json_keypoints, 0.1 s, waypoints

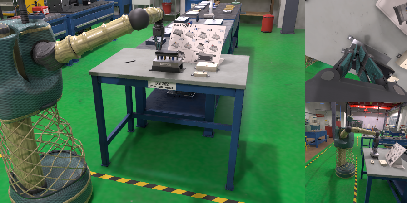R 844 -279 156, 4 4 -100, 63 -78 -1, 11. Base. Camera -621 -1765 706, 62 66 -42, 72 -69 -3
{"arm": {"points": [839.2, -283.5, 276.0, 834.3, -266.6, 156.3, 853.6, -290.6, 156.1]}, "base": [0.0, 0.0, 0.000]}

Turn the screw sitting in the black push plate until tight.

{"arm": {"points": [841.6, -288.8, 276.6, 849.7, -279.7, 156.8, 846.5, -299.8, 156.8]}}
